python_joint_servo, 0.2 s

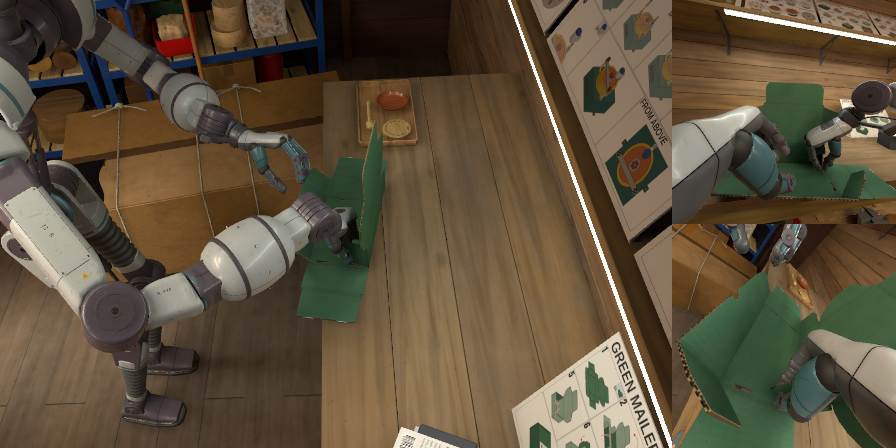R joints 58 38 -64 91 67 -51 -36, 708 -92 26, 22 -8 -97, 28 96 -2, 0, tips 18 40 152, 27 57 152, 10 55 72. L joints 14 41 -40 127 -17 -39 91, 557 48 126, 48 -58 -66, -87 -18 -46, 31, tips 21 -32 153, 30 -84 155, 6 -84 154. Torso joints 558. Base. Camera 826 -1171 1278, -9 68 -73, 100 8 -5
right.servo_j([1.007, 0.669, -1.112, 1.581, 1.174, -0.885, -0.633])
right.gripper.move(0.000)
right.move_thumb(0.018, 0.040, 0.152)
right.move_index(0.027, 0.057, 0.152)
right.move_middle(0.010, 0.055, 0.072)
left.servo_j([0.250, 0.713, -0.692, 2.215, -0.300, -0.685, 1.580])
left.gripper.move(0.031)
left.move_thumb(0.021, -0.032, 0.153)
left.move_index(0.030, -0.084, 0.155)
left.move_middle(0.006, -0.084, 0.154)
torso.move(0.558)
base.move(0.000, 0.000, 0.000)

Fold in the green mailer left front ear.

right.servo_j([0.992, 0.656, -1.112, 1.523, 1.245, -0.872, -0.704])
right.move_thumb(0.025, 0.072, 0.140)
right.move_index(0.031, 0.034, 0.138)
right.move_middle(0.009, 0.056, 0.079)
left.servo_j([0.287, 0.866, -0.681, 2.166, -0.070, -0.534, 1.631])
left.move_index(0.030, -0.084, 0.154)
torso.move(0.556)
